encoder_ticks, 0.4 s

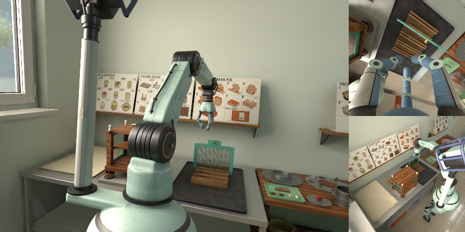R joints 10 32 70 1 70 80, 585 -105 311, 4 0 -100, -2 -100 0, 23, tips 0 -20 146, 17 10 147, -17 10 146. Torso joints 307. Base. Camera -624 -227 533, 96 25 -14, 26 -96 5
2166,2412,2846,2063,2848,2961,23,0,-20,146,17,10,147,-17,10,146,307,0,0,2048

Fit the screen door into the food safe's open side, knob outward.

2215,2609,2524,2066,2974,3227,23,0,-20,146,17,9,146,-17,10,147,307,0,0,2048
